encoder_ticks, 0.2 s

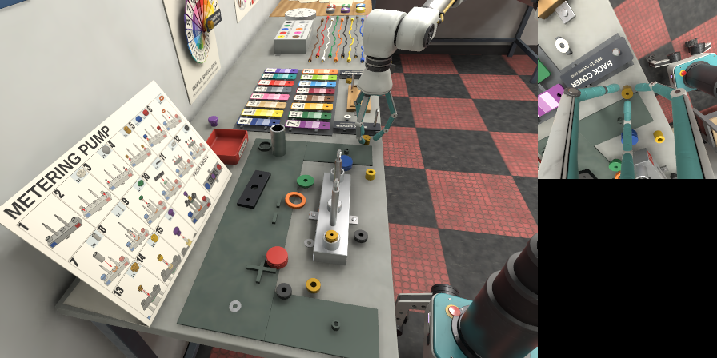R joints 107 63 -111 136 88 -80 -58, 442 -237 21, 0 0 -100, -64 77 0, 34, tips 0 -24 199, 20 12 199, -19 11 200. Torso joints 310. Base. Camera 396 558 550, 31 -68 -66, -93 -36 -7
3269,2769,786,3597,3045,1138,1390,34,0,-24,199,20,12,199,-19,11,200,310,0,0,2048

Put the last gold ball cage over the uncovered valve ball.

3262,2768,783,3597,3033,1144,1393,24,0,-20,199,16,10,200,-14,8,200,310,0,0,2048
